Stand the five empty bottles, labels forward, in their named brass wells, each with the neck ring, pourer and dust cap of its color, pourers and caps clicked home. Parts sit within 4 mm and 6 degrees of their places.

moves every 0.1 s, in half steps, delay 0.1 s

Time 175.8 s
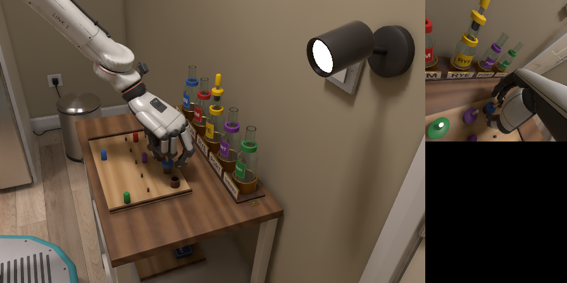C534 R477657459501600499593498463050t522531677i534602678m509603677r486557594l470556584e374521446

R499514499t500504499i500499500m500499500r500500499
Rt500499500m500499500r500500501
Rt500502500i500499500m500499500r501500500
Rt500505500i500497500m500498500r500500497l501501497
Rt500501500i500499500r499500500l501500500
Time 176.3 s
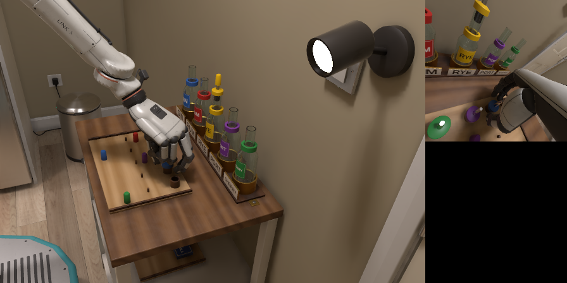C534 R477660459502600499593498463044t521535676i534600678m509601677r486557593l470555584e375521446

Rt500503500i500496500m500496500r499500501
Rt500503500i500496500m500496500r500500502l500500502
Rt500503500i500496500m500496500
Rt500503500i500496500m500496500
Rt500503500i500496500m500496500
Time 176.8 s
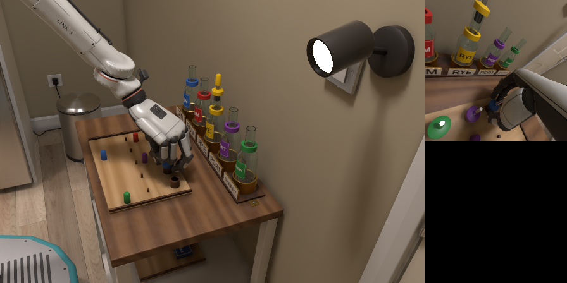C534 R477660459502600499593498463034t522539676i534594678m509595677r486557594l470555585e375521446

Ri500496500m500496500
Rt500498500i500496500m500496500
Ri500496500m500496500
Ri500496500m500496500
Ri500495500m500496500
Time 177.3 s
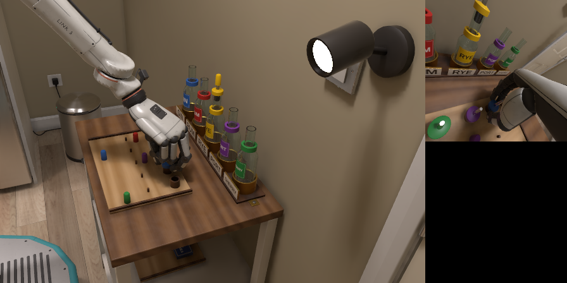C534 R477660459502600499593498463029t521538676i534588678m509589677r486557594l470556585e375521446

Ri500500501m500496500
Ri500501500m500496500
Rt500502500i500498499m500501500
Rt500509498i499494498m500498498r500500498l500500498
Rt501515497i499491498m500495498r500500496l501500496
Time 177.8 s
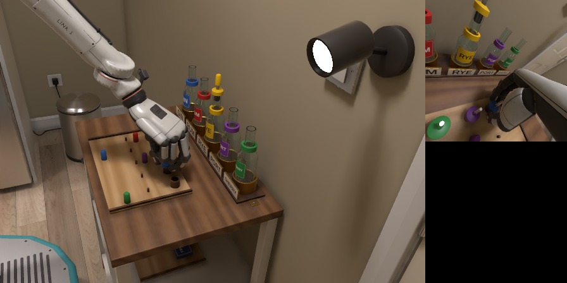C534 R477660459502600499593498463027t521538676i534587678m509586677r486557593l470556584e375521446

R499496499m500494498r500500496l501501496
R499480499r500500496l501501496
R499464499t502513497m499494498r500500496l501501496
R499448501r500500496
R500438508r500501496l500501497
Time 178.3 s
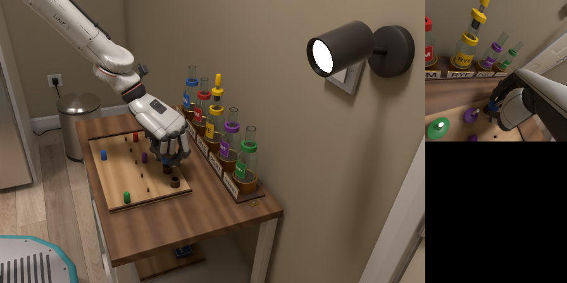C534 R477653459502600499593498463025t521540676i534586678m509585677r486557586l470557578e371519445

R504434534t502514496i498492497r500501496l500501497
R510438560t502517496i498491497m500493497r499501496l500501497
R513444580t502518496i498490497m500492497r499501497l500501497
R515448587t502519495i498489496r499501497
R514452589r500502498l500501498
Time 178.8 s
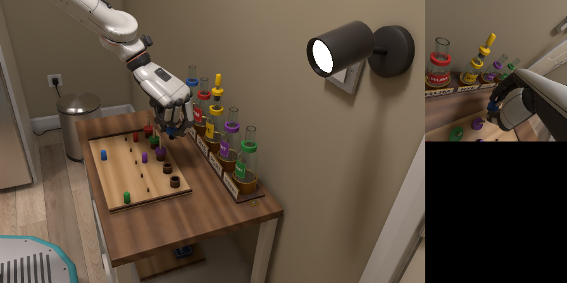C534 R480637476502600499593498463024t521540676i534586678m509585677r486558581l469559573e366518449

R514452589
R515450590501498501500
R515450590i498489497r499502499
R514450589
R514450589
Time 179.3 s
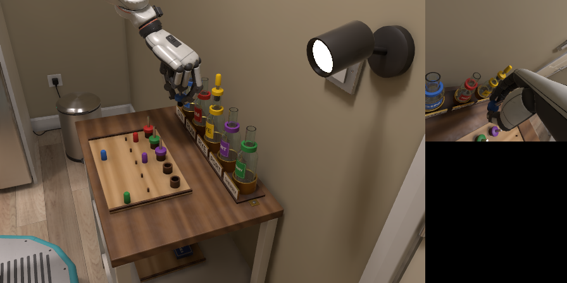C534 R484623501501600499593498463024t521540676i534586678m509585678r485561579l469559572e370521457

R515450587
R515452587
R515450587
R514450589
R512458584
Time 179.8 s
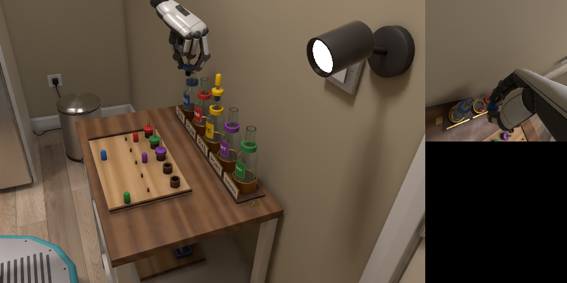C534 R488610526501600499593498463024t521540676i534586678m509585678r485561579l469559572e376529469

R513470577
R511496551
R504520520
R500520503
Rt502517496i498490497m500493497
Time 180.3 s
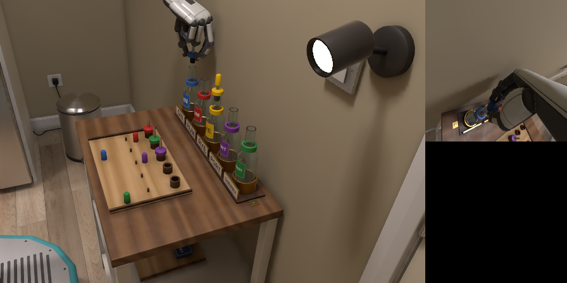C534 R490610538501600499593499463024t521540676i534586678m509585678r485561579l469559572e380536476

Rt501513497i498492497m500495497
Rm500495498
hold
hold
R500498494
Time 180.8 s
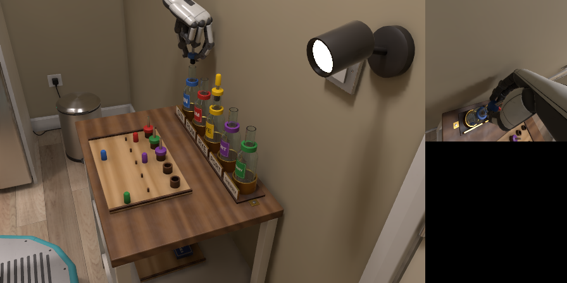C534 R490610538501600499593499463025t521540676i534586678m509585677r485561579l469559572e380536476

hold
hold
hold
R498504496
R498512493499500501500
R500516494
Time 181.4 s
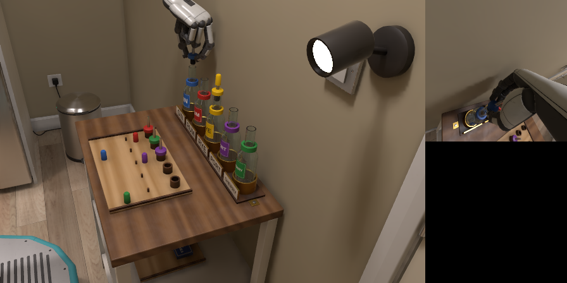C534 R490611537501600499593499463025t521540676i534586678m509585677r485561579l469559572e380536476

R500516497
R498520496
R498524496
R499516499
R499504499
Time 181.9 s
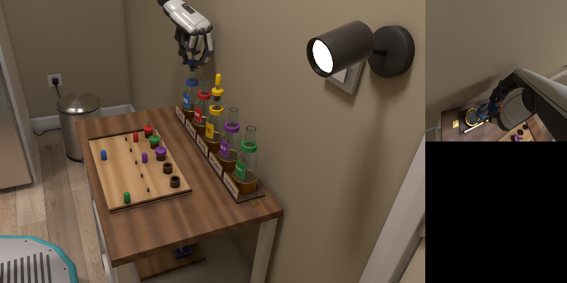C534 R490617537500600499593499463025t521540676i534586678m509585677r485561579l469559572e381537477

hold
hold
Rt502517496i499490497m500493497r500500501l500500501
R500500497t503530491i498484495m499487494l501499502
R500508497t504539485i496479492m499482491l501500501
R498520496t504539485
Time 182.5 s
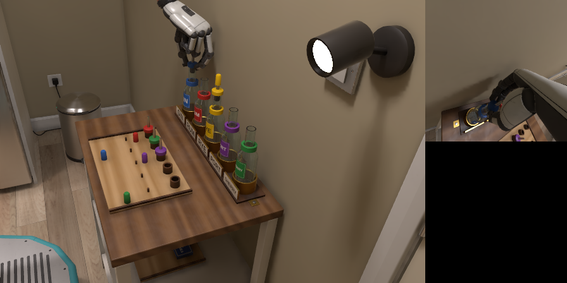C534 R490617537501600499593499463023t521541676i534585678m509585677r485561580l469559573e381537477

R497530497t505543483i495476491m499480491r500500499
R497540497t506548480i496474490m499477490l500500499
R497550497t507553476i495471488m498475488
R496560496t508556474i494471488m498474487r500501499
R496560496i494471488
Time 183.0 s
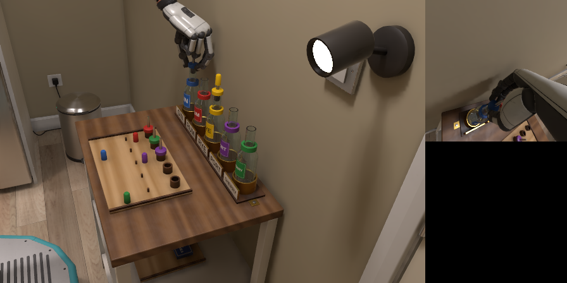C534 R490618538502600500593498464021t519541676i533584678m506584676r486561580l468559572e381537477

R497556494
R497542494
R498524496
R498508496
R497496497
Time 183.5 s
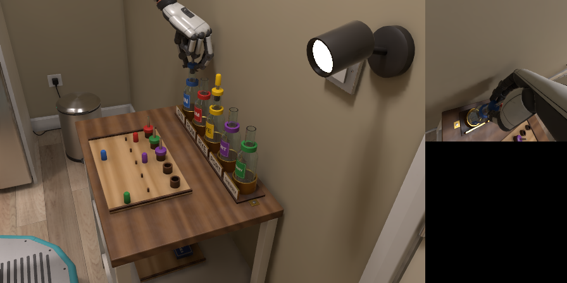C534 R490618537501600500593499463022t520541676i533585678m509584677r486561579l468559572e381537477

R497486497
R497478497
Rt507551477i496473488m498476488
R500488497t508556474i496470487m498474487
R500496497t507550478i496473489m498476488r500501499
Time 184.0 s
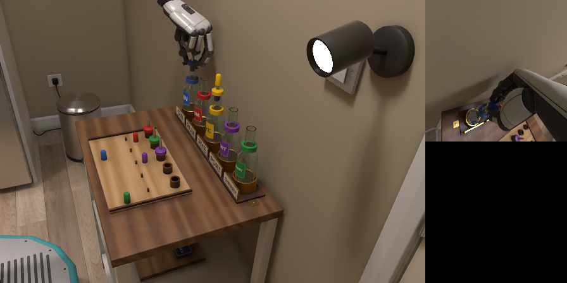C534 R490615537501600499593499463022t520541676i534585678m510584677r486561579l468559572e381536476

Rt506546481i494477491m496478489
Rt508552477i491476490m493475487
Rt509556474i493472488m496473486r499500500
R499498499500502500500i494471487
R499500499500506500500
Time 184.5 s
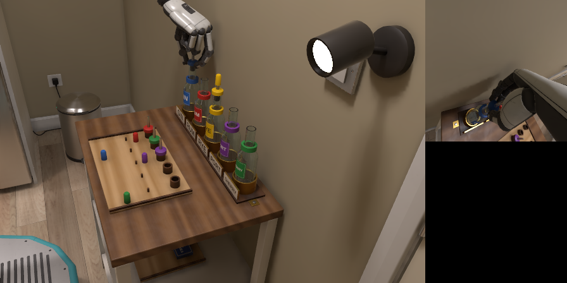C534 R490615537501600499593499463021t520541676i536583678m509584677r485562579l468559572e381536477

R497502497500508500500
R498502496500506500500t509555474i493473488
R498502496500506500500t509554475m498475486
R500502497500506500500t509556473i492472487m498473485
R499502499500506500500t508551477i492474489m500475487
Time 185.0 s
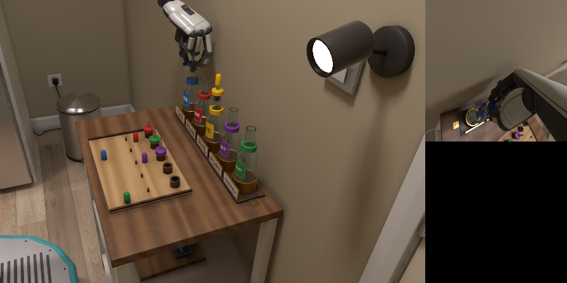C534 R490617537501600499590498457020t521542676i537583678m506583677r485562579l468559572e382538478

R499502499500508500500t509555474i492471487m501474486
R497502497500508500500
R497500497500506500500t506555474m496475487
Rt505553475i491472487m496476487
R500498497t506556474i491470487m495475487
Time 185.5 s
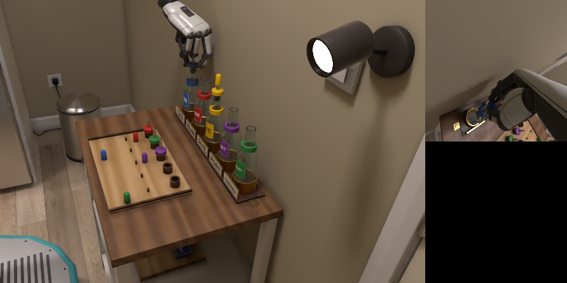C534 R490618537501600499588498452022t524540676i537584678m513583677r485562579l468559572e382540479

hold
Rt505555474i497468486
Rt503555474i499466485
hold
hold
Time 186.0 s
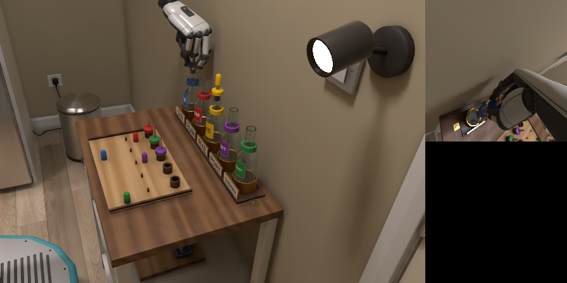C534 R490618537502600499588498452016t524543676i536587679m502575674r485562579l468559572e382540479

Rt503553474i491465484m506484491
R497502497t502548479i492468486
Rt500523493i495485495m502492496
R499502499t498500500i495502501m493497499
Rt499500500i494503501m493498499
